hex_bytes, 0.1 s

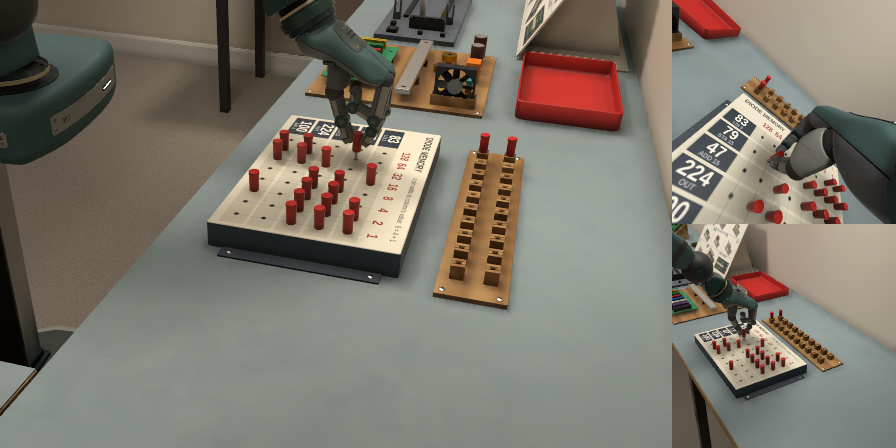R 41 383 861, 0 100 0, 94 0 -33, 0, tips 15 37 124, 16 57 125, 6 45 63. Camera 447, 2 51 86, 100 -4 0

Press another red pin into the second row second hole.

8047F980D800800800FFF800800800800800800800800800
